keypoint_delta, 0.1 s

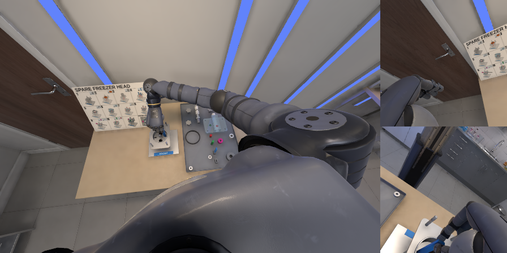R -148 598 293, 1 100 -8, 4 -8 -100, 0, tips 15 38 124, 16 54 125, 6 45 63, -10 43 56, -22 42 51. L -569 255 39, 0 100 0, 48 0 -88, 96, tips 15 12 123, 21 -106 124, 4 -106 125, -13 -107 122, -28 -104 102. Base. Head -29 62. Camera 791, 0 89 46, 100 0 0

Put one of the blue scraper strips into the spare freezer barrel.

R501500499499500507499500498t501508497i501492497m500499500r500499500l501499500 L499501500 B500500500 E500500
